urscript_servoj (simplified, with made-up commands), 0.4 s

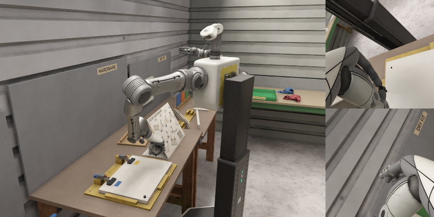R joints -2 66 35 122 -108 37 -75, 535 -383 621, 62 77 11, 78 -62 -4, 104, tips 9 -10 133, 25 112 135, 7 113 135, -11 113 131. L joints 4 96 -66 120 -61 35 37, 214 359 90, 24 -12 -96, 63 78 6, 0, tips 18 -39 122, 19 -64 124, 7 -47 74, -11 -45 66. Torso joints 899. Base. Camera -649 1398 809, 59 -75 -31, -79 -61 0
right: servoj([-0.0369, 1.1555, 0.6183, 2.1300, -1.8837, 0.6383, -1.3041])
right: rq_move(0)
right: set_thumb([0.009, -0.010, 0.133])
right: set_index([0.025, 0.112, 0.135])
right: set_middle([0.007, 0.113, 0.135])
right: set_ring([-0.011, 0.113, 0.131])
left: servoj([0.0727, 1.6829, -1.1556, 2.1016, -1.0672, 0.6119, 0.6389])
left: rq_move(255)
left: set_thumb([0.018, -0.039, 0.122])
left: set_index([0.019, -0.064, 0.124])
left: set_middle([0.007, -0.047, 0.074])
left: set_ring([-0.011, -0.045, 0.066])
set_torso([0.899])
set_base([0.000, 0.000, 0.0000])

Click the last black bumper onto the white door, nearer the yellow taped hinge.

right: servoj([-0.0356, 1.1558, 0.6167, 2.1294, -1.8853, 0.6385, -1.3030])
left: servoj([-0.0026, 1.5826, -1.2111, 2.1117, -1.1436, 0.5534, 0.5878])
left: set_thumb([0.018, -0.041, 0.122])
left: set_index([0.019, -0.063, 0.123])
